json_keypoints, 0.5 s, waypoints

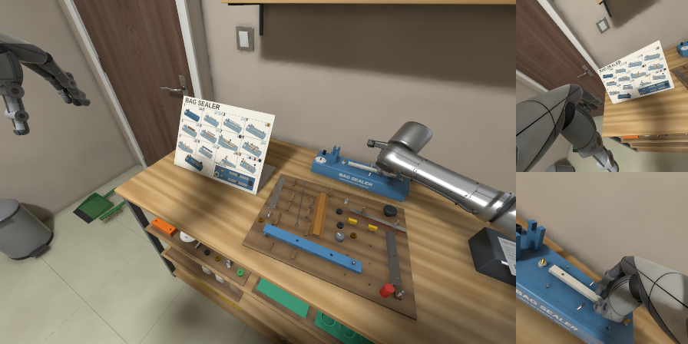R 756 -421 81, 4 -3 -100, 90 -43 5, 9, tips 16 37 134, 25 62 135, 7 62 135, -11 47 60. L 472 399 414, 0 0 -100, -100 0 0, 104, tips 9 10 133, 25 -112 135, 6 -113 135, -11 -113 131. Base. Camera 139 5 570, 76 5 -65, 6 -100 0
{"right": {"points": [751.6, -417.0, 200.7, 742.8, -414.4, 80.2, 769.0, -427.0, 81.5], "thumb": [16.4, 37.1, 133.9], "index": [25.2, 62.5, 134.7], "middle": [6.9, 62.3, 135.0], "ring": [-11.4, 46.7, 60.2]}, "left": {"points": [472.5, 399.2, 533.9, 410.4, 399.1, 414.0, 534.1, 399.1, 413.8], "thumb": [8.8, 10.0, 133.1], "index": [24.9, -112.4, 134.9], "middle": [6.5, -112.6, 135.3], "ring": [-11.3, -113.3, 131.3]}, "base": [0.0, 0.0, 0.000]}

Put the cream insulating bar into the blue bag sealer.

{"right": {"points": [751.5, -417.1, 196.5, 746.8, -416.4, 76.2, 764.8, -425.1, 77.1], "thumb": [11.4, 53.1, 128.9], "index": [24.1, 55.9, 132.4], "middle": [6.1, 54.6, 131.5], "ring": [-11.5, 46.8, 60.2]}, "left": {"points": [472.8, 399.3, 533.8, 410.5, 399.2, 414.0, 534.2, 399.3, 413.6]}, "base": [-0.1, -0.1, 0.000]}
